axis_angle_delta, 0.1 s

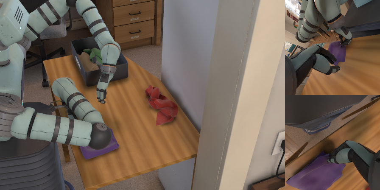R 312 -56 832, 34 -66 -67, -9 69 -72, 0, tips 12 36 105, 18 44 106, 4 39 104. L 423 35 910, -1 -2 -100, 43 90 -2, 15, tips 13 -25 104, 18 -53 105, 4 -53 105. Base. Camera 353 -1146 1877, 16 76 -63, 98 -20 0

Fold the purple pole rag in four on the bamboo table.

right position: 0.0 0.0 0.0; thumb: 0.3 2.3 -1.0; index: -0.2 -1.7 -0.7; middle: 0.0 -0.4 -0.2
left position: -0.7 -1.7 -1.8; rotation: 0.12 0.00 -0.99 4.3; gripper: 0.8; thumb: 0.0 -0.3 0.0; index: 0.0 0.4 0.0; middle: 0.0 0.3 0.0
base: 0.0 0.0 0.0
